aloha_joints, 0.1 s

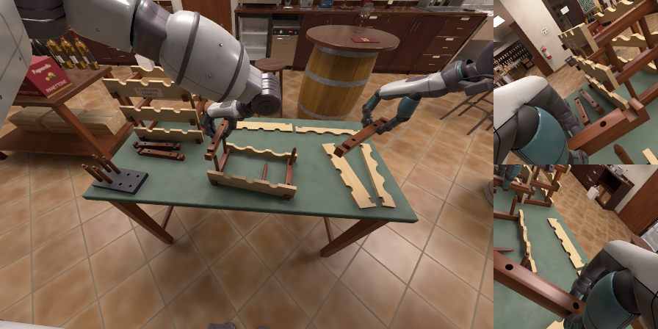R joints 116 77 -82 112 95 -59 -5, 667 -357 274, 0 0 -100, 77 64 0, 18, tips 21 39 153, 30 77 154, 6 77 154. L joints 139 19 -127 104 84 -106 158, 698 155 183, 5 26 -97, -16 -95 -26, 19, tips 21 -37 153, 29 -77 154, 6 -76 155. Torso joints 442. Base. Head 5 50. Camera 210 6 593, 64 5 -77, 8 -100 0
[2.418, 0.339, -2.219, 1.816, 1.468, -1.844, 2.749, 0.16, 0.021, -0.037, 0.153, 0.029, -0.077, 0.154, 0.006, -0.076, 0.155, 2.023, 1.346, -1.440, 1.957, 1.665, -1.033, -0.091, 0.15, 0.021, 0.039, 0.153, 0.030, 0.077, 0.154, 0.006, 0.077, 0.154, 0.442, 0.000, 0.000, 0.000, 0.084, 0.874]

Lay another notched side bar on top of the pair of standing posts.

[2.401, 0.338, -2.229, 1.823, 1.461, -1.834, 2.762, 0.03, 0.023, -0.061, 0.145, 0.029, -0.063, 0.150, 0.006, -0.068, 0.151, 2.024, 1.345, -1.438, 1.956, 1.668, -1.036, -0.093, 0.02, 0.025, 0.066, 0.143, 0.030, 0.059, 0.148, 0.007, 0.068, 0.150, 0.442, 0.000, 0.000, 0.000, 0.082, 0.873]
